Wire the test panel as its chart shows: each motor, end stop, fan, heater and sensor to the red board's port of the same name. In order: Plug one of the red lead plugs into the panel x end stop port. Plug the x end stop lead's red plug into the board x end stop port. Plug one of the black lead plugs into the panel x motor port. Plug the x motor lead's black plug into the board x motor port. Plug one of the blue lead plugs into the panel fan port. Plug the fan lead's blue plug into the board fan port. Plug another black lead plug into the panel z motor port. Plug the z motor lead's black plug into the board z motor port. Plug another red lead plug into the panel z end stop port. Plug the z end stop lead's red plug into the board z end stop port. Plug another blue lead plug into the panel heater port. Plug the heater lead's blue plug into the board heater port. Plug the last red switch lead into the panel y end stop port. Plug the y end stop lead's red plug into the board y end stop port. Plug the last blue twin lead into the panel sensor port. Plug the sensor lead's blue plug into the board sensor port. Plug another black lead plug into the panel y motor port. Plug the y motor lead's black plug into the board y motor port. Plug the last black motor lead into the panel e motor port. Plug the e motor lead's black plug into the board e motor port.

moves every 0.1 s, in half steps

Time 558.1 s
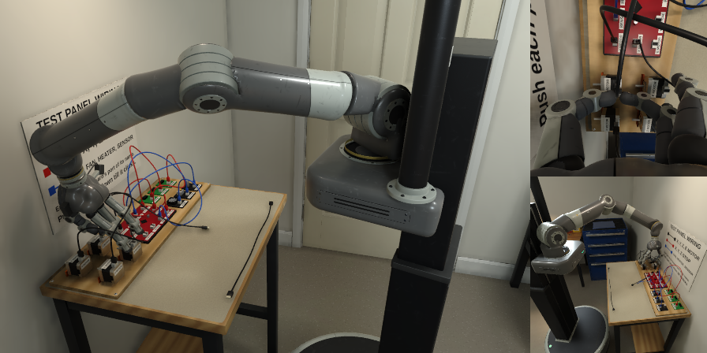C527 R390655476507597522596499473004t500484659i530595676m500512661r470595676e472548438

R500510500r500500501
R500510500
hold
hold
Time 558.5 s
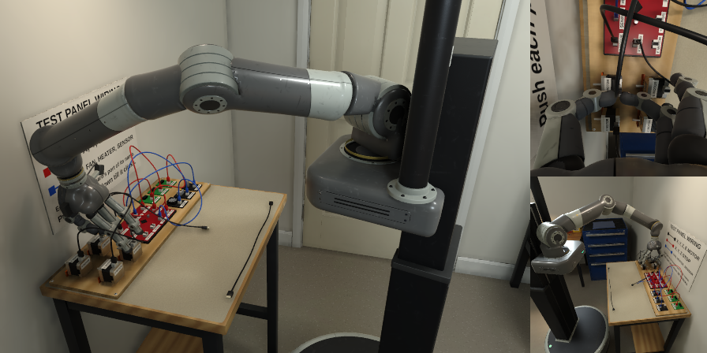C527 R390655476507597522596499473004t500484659i530594676m500512661r470595676e472548438

R501514498498500499500
R501516498
R503518499
R504518500
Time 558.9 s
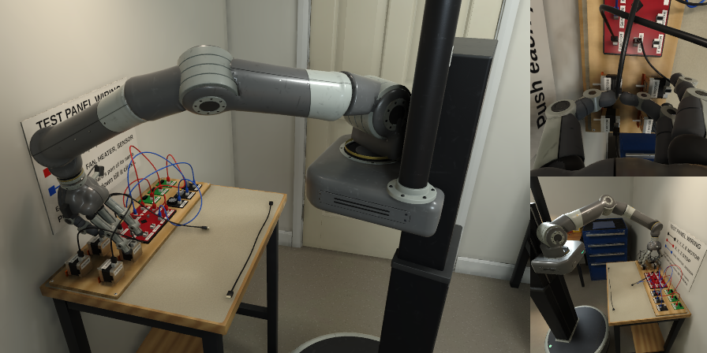C527 R390656476507597522596499473004t500484659i530594676m500512661r470595677e471549438

hold
hold
R502504501e498496508
R502498501
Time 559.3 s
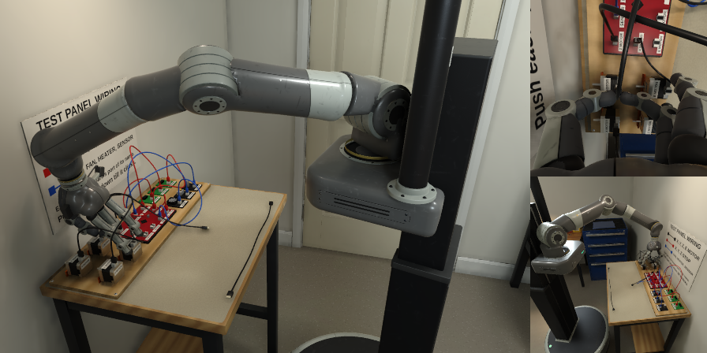C527 R390656476507597522596499473004t500484659i530594676m500512661r470595677e471548438

hold
R502498501
Rt500518488m500473481
Rt500520486m500470478
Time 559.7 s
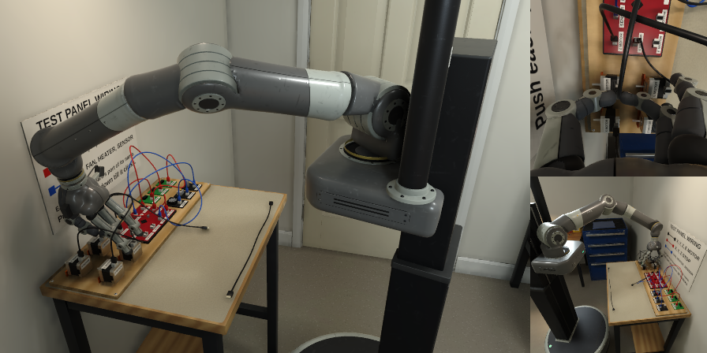C527 R390656476507597521596499473004t500484659i530594676m500512661r470595677e472547439

Rt500515490m500477484
R500500500t500505497m500491496
R500502500t500499500m500501500
Rt500498500m500502500
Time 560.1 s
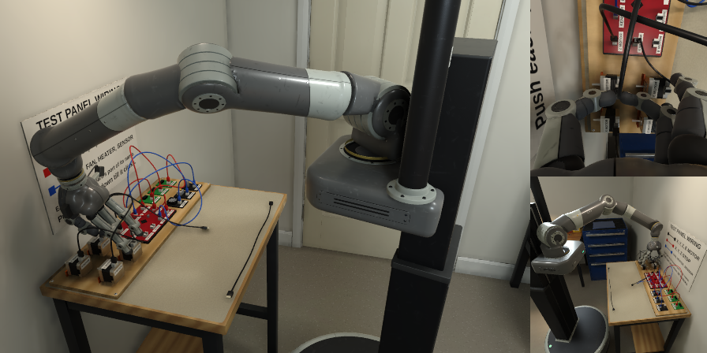C527 R390656476508597521596498473004t500484659i530594676m500512661r470595677e471548439

R500500500t500496500m500504500
R499496497t500495500m500505500
R498490495501500503500t500497500i500509496r500508496
R492478494503500513500t500499499i500519490m500502499r500517491
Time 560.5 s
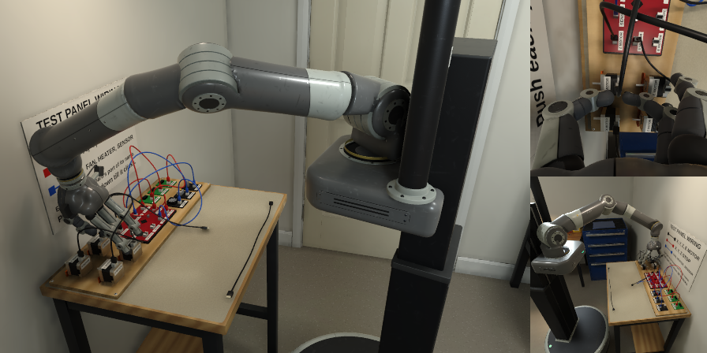C527 R389656476507597521596499473013t500480659i530595675m500516661r470596676e472547438

R488468496505500525500t500501499i500518490r500517490
R483462498505498534500i500516490m500500499r500514491
R481464502504498536500i500513491r500507495
R479466505503498538500i500511492r500508494
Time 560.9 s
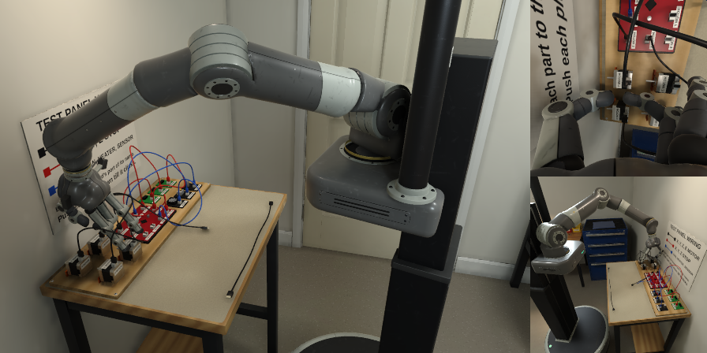C527 R385648475485596524594521474012t500481658i530618663m500517660r470614666e479538430

R478466507503498538500r500505496
R478462507501496537500i500503497r500505496
R478456507501496537500r500505495
R483444507501496530500r500506495
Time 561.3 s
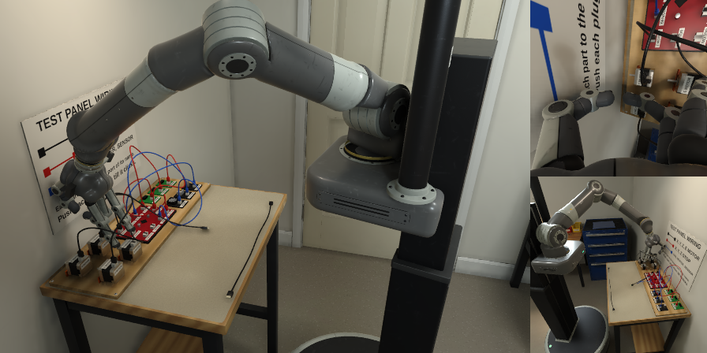C527 R380640477459588525585547477012t500481658i530622659m500517660r470620661e486528427

R487438504500496522500i500504496
R492458503500498513500
Rr500504496
Rr500502498
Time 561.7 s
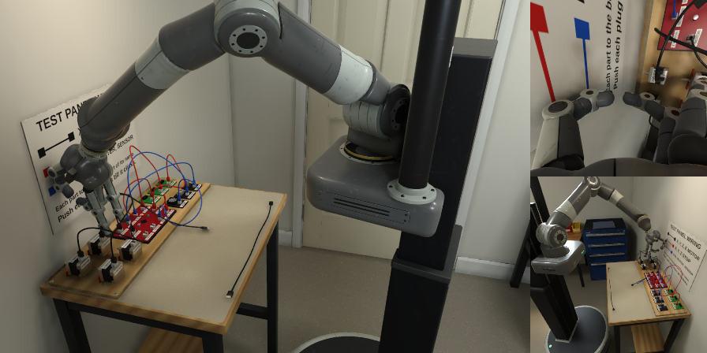C527 R378631478449583524580556478012t500481658i530622660m500517660r470623659e490520429

Rr500502498
R500494500r500504497
R500464500
R502430501498500499500r500502498
